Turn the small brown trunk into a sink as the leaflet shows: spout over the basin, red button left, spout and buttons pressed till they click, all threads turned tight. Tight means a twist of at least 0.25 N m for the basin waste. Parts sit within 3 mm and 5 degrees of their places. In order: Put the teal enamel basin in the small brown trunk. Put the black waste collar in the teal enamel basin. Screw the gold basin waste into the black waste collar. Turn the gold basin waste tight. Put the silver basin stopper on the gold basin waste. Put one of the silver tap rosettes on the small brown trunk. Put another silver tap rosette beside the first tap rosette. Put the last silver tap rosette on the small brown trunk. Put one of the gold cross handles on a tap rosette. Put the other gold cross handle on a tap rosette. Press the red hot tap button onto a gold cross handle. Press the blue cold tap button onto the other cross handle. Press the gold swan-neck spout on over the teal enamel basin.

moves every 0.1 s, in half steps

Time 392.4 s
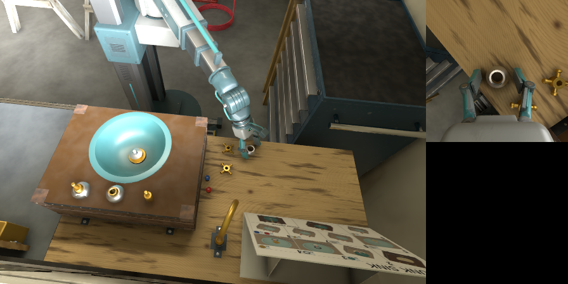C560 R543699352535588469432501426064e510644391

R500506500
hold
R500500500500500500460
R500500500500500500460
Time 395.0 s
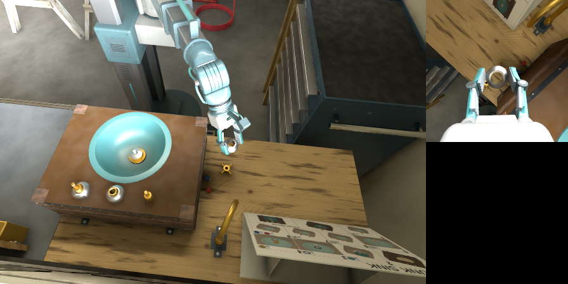C560 R517658334529589465422501437047e492610377

R394444421500518500500
R393448422500518500500
R391450421500518500500
R391452421499520502500
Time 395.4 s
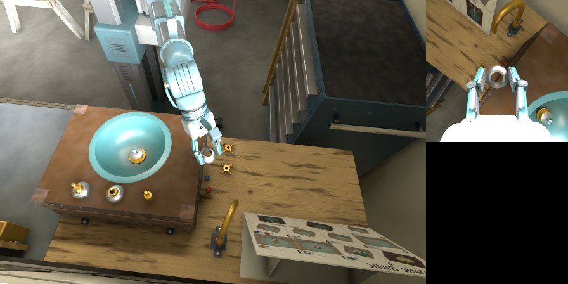C560 R499649320525589462416501446047e479602366

R391454421499520502500
R390456420499520502500
R390458420498518499500
R391464419498518499500
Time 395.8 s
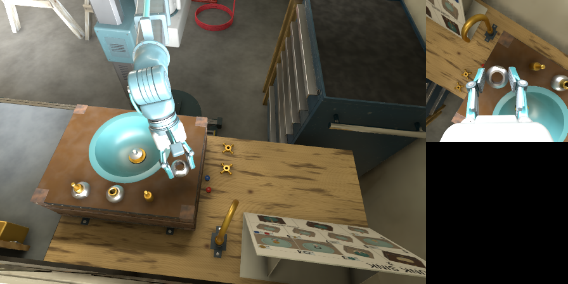C560 R481641306521589459410501456047e466595354

R396474422498518499500
R405488430497516501500
R430506450499512502500
R457518471499508502500
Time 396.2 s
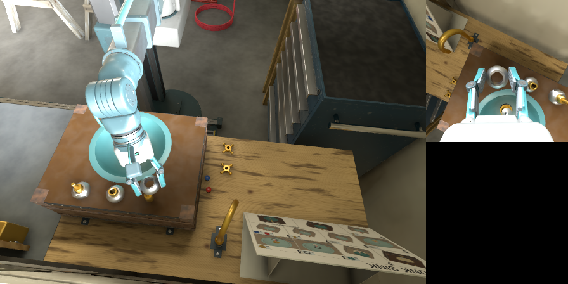C560 R464638294517589457407501464047e454593343

R482520488
R492514494
hold
hold
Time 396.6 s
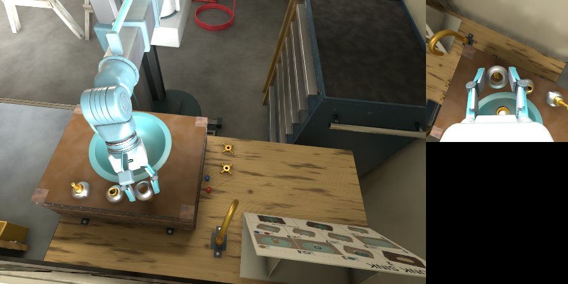C560 R462641292516588456406500466047e452595342

hold
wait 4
R501520503
R501542503
R501556503
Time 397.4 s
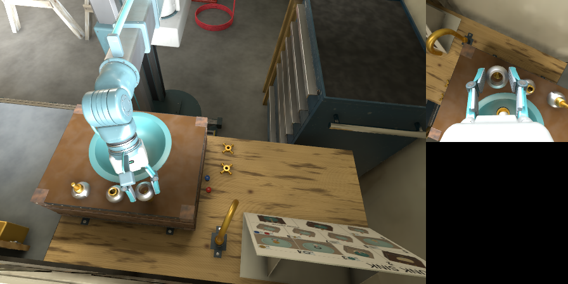C560 R462644293516589456406500466047e452597342

R502554501
R501548503
R499542502
R499536502
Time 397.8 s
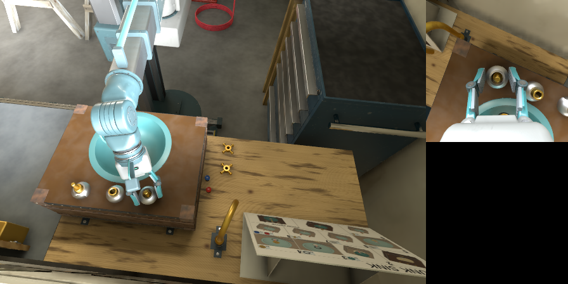C560 R462653293516588456406500466047e452605342

R500530500
R500520500
R500512500
hold
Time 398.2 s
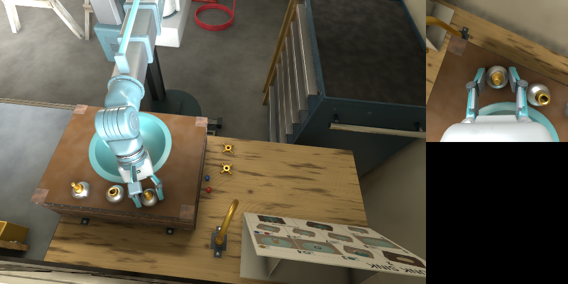C560 R462657293516588456406500466047e452609342

hold
hold
R500500500500500500511
hold
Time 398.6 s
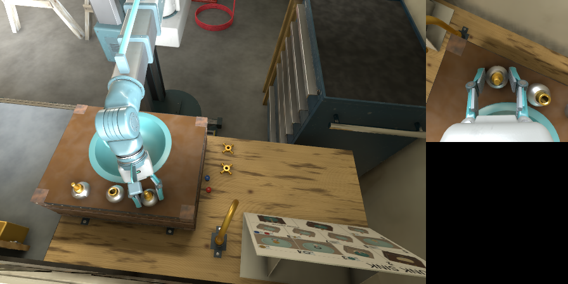C560 R462657293516588456406500466050e452609343

hold
hold
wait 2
R502476501
R503450502501498503509
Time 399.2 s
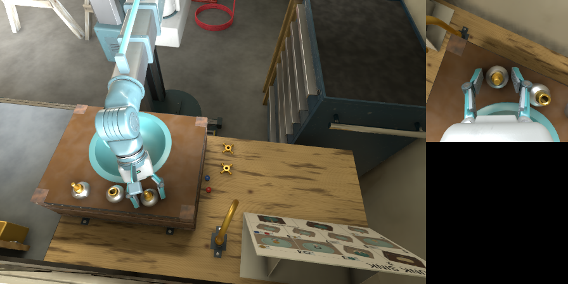C560 R462657293516588456406500466058e452608343

R512424508500490507500
R520416513498482513500
R531426521499474519500
R540442527500468524500
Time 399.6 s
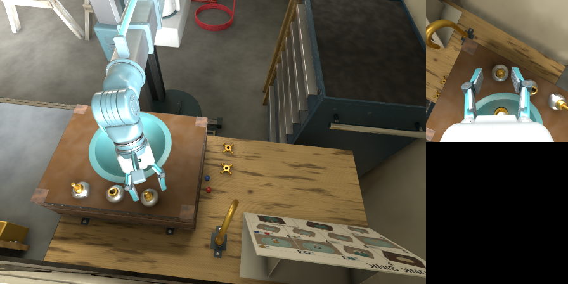C560 R465644295514589457409494458058e456597344

R546460529501464527500
R545474530501464530500
R546484531503464528500
R545492530503462528500
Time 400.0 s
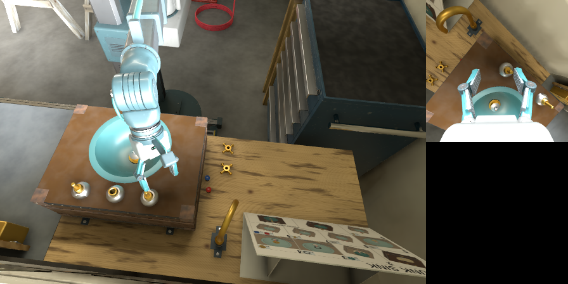C560 R472638300508591460422480440067e465591347

R546498531504462527500
R545502530504462527500
R545504533504462527500
R544506532504462527500
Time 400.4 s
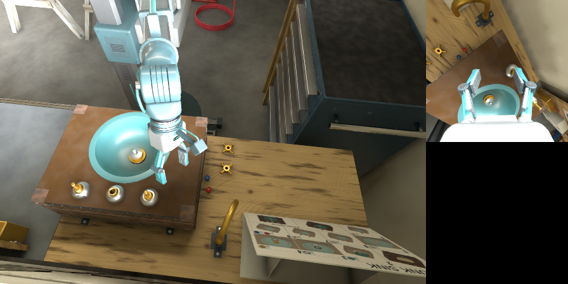C560 R480638306502593463442470424067e475590351

R545508530506462526500
R545510530506460526500
R546512531506460526500
R545512533506460526500
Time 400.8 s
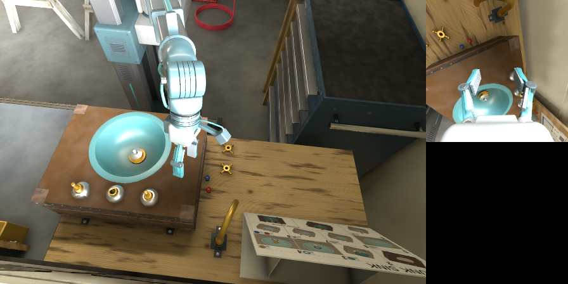C560 R488639311495594465466466412067e484591355

R545512533508462524500
R546514531510462524500
R545516530510462524500
R545520530510462524500
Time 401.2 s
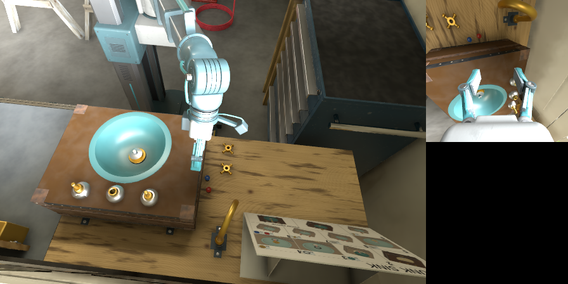C560 R495642317489594468492467406067e494593358

R545522530510462524500
R546526531510462524500
R546530531513460523500
R545536533513460523500
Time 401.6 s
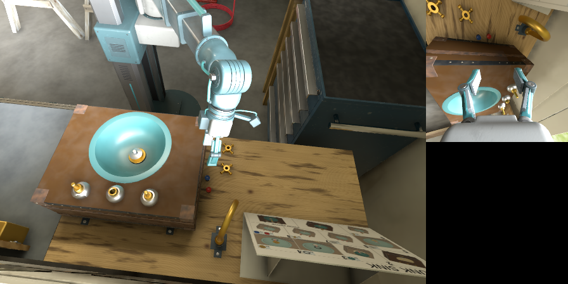C560 R503646322482594470519473405067e504597362

R544544532514460522500
R544552532514462522500
R546566531514462522500
R545582530516462523500
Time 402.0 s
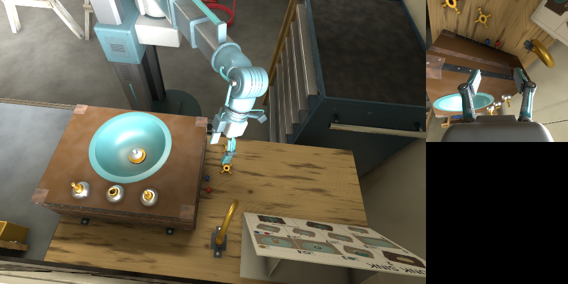C560 R510655327476593473543485411067e513604365

R541602528515466520500
R535616526513470516500
R527624521509478511500
R517622514506484509500
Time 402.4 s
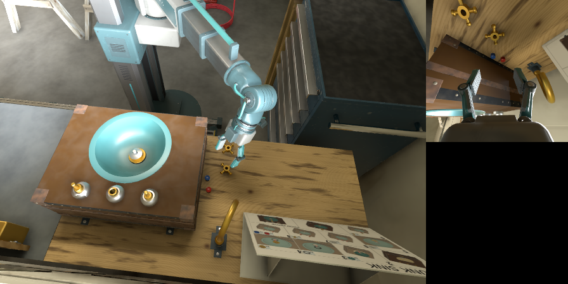C560 R517673332471592475560497420067e521621368

R510600507504492505500
R505572503
R502540501
R502520501
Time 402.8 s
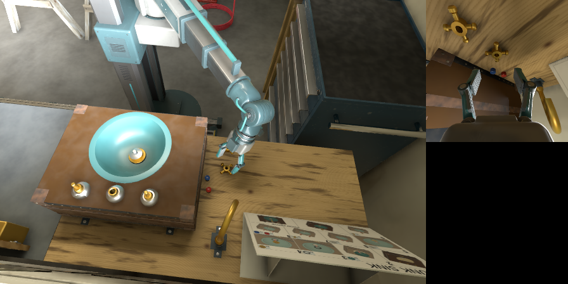C560 R518687333469592476563500422067e523633368

hold
R500504500
hold
hold
hold
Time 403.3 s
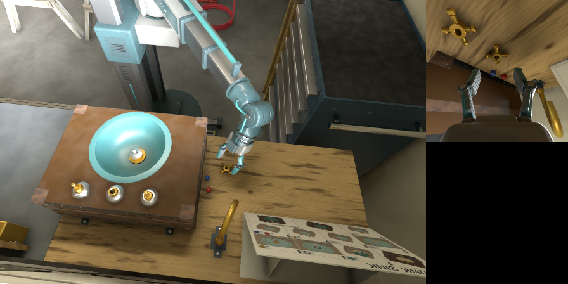C560 R518689333470592476563500422067e523634368

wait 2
R500516500
R500534500
R500550500
R500554500
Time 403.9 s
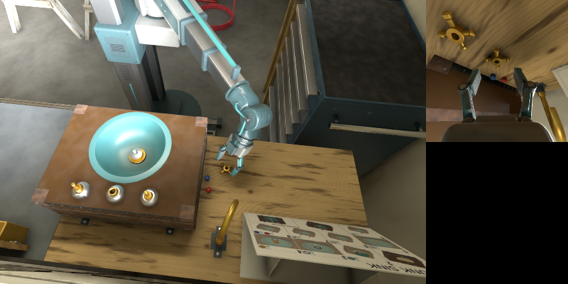C560 R518693333470592476563500422067e523638368

R501546503
R502532501
R500518500
R500510500
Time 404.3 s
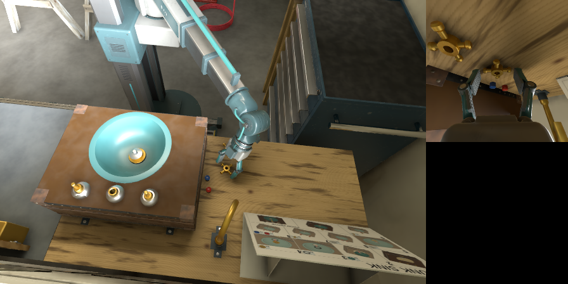C560 R518700333470592476563500422067e523643368

R500506500
hold
R500500500500500500460
R500500500500500500460
R500500500500500500460
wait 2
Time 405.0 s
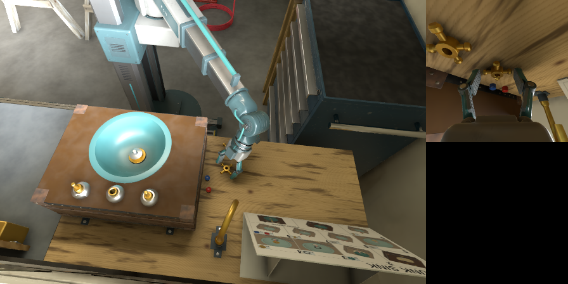C560 R518700333470592476563500422067e523644368

hold
hold
R500500500500500500460
R500500500500500500490
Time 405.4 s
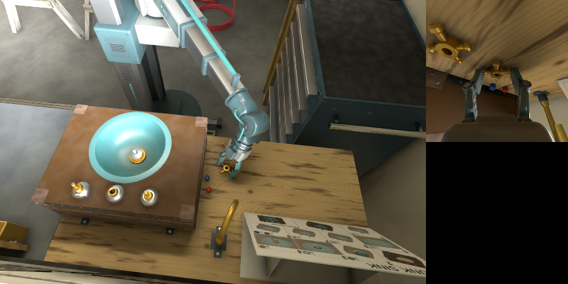C560 R518700333470592476563500422055e523644368

R500500500500500500490
R500500500500500500490
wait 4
R500476500
R500448500
R500412500
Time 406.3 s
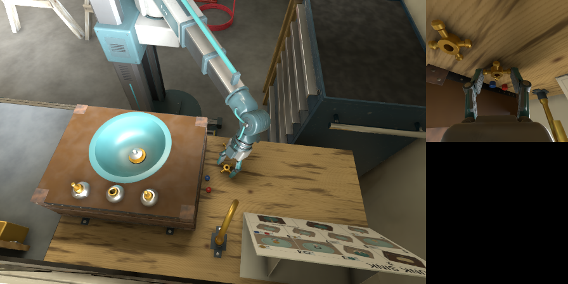C560 R518697333470592476563500422055e523641368

R498388499
R498372499
R498366499
R492366497
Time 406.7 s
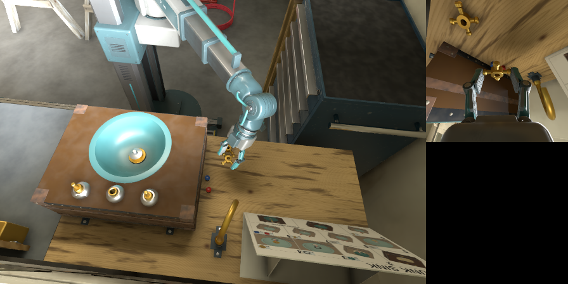C560 R518677333470592476563500422055e523624368

R485368494502496501500
R465374488502492501500
R443384481503488499500
R419404474501484498500
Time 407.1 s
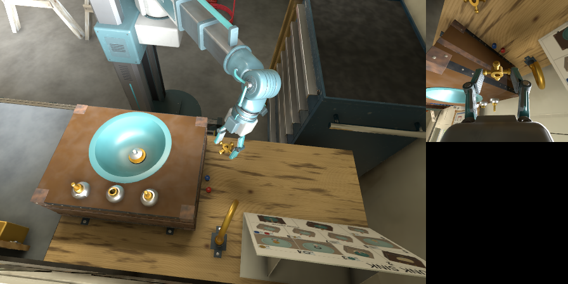C560 R513655331471593475566501425055e518605367

R402424467501480498500
R387446464501476498500
R379460461501472498500
R376474459501472498500
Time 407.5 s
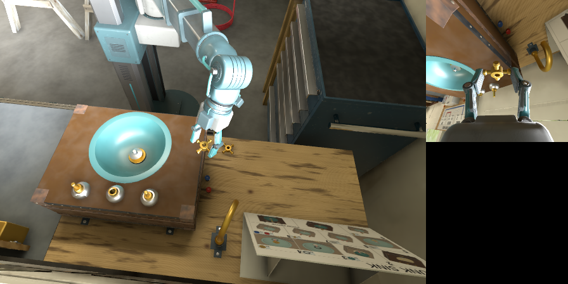C560 R495644325476593473575500434055e500595363

R374482458500472500500
R374486458500472500500
R373488459500472500500
R373490459500472500500
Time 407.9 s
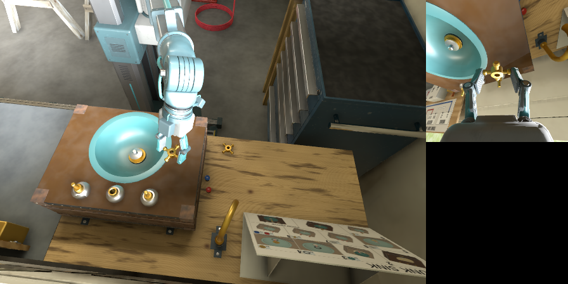C560 R474641318481593470585500448055e479593359

R373490459500472500500
R371490458499472502500
R371488458499472502500
R371490458497472501500
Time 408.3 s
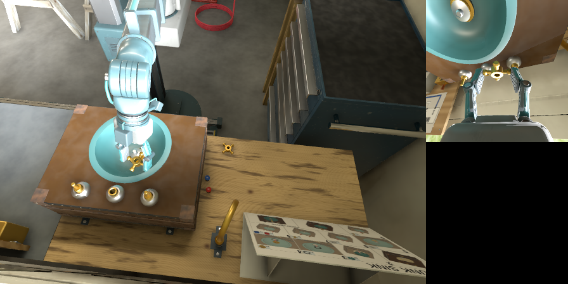C560 R452639311487593467593500463055e458591354

R373490459497474501500
R373492459497474501500
R373494459497474501500
R379502461497474501500
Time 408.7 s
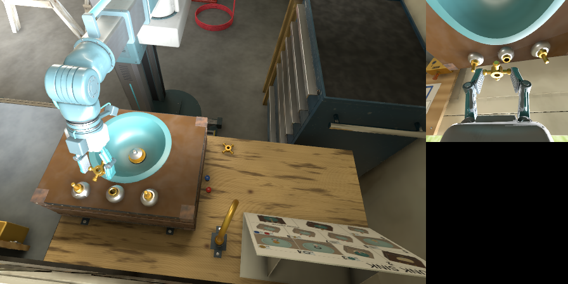C560 R430638303492593464598499478055e437590348

R393508466496476502500
R422516476496482502500
R454522486
R477520494
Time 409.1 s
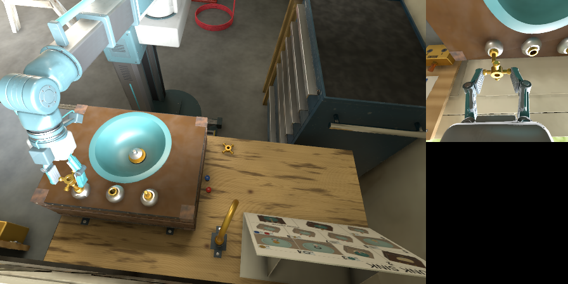C560 R415640298496592462599500490055e422592344

R492512497500498500500
hold
hold
hold
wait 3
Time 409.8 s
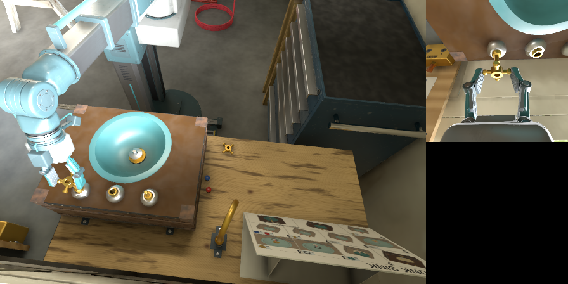C560 R414642298497592462600500491055e421594344

hold
R499508502
R501516503
R501520503
R502522501
